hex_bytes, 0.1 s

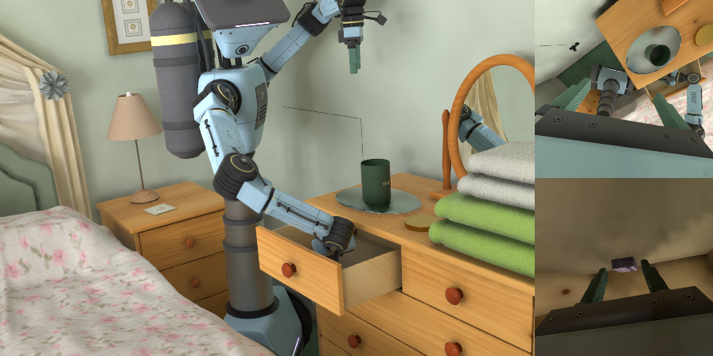R 115 693 1601, -8 61 79, -98 9 -17, 59. L 249 196 1844, 0 100 0, -22 0 -98, 110. Camera 720, -2 27 96, 100 9 0

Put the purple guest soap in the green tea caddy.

7E780A84C8008008007C6800800800800800800000
